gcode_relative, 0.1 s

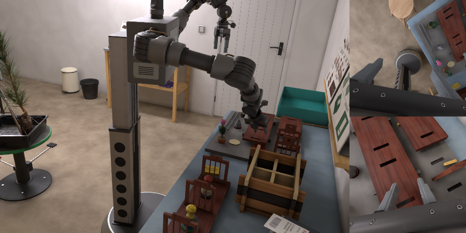R 610 -5 90, 39 46 -80, 86 -49 14, 45. L 360 360 425, 0 0 -100, 50 -87 0, 110. Base. Camera 362 -1391 732, -13 91 -40, 99 16 4

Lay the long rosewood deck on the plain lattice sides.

M100 (base) 0.0 0.0 3.1
